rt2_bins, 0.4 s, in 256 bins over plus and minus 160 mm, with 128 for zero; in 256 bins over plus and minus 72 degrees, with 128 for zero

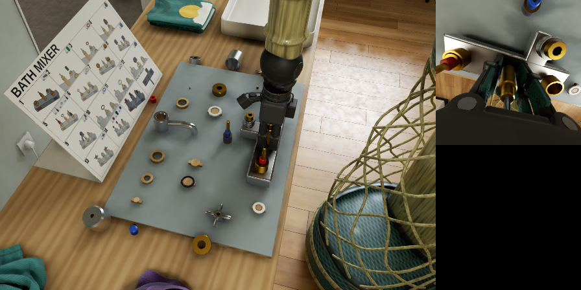R 541 -95 65, 1 1 -100, -52 -85 -2, 29. Camera 845 462 797, -18 -60 -78, -96 29 0

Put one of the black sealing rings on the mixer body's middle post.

0 128 128 128 128 128 128 163
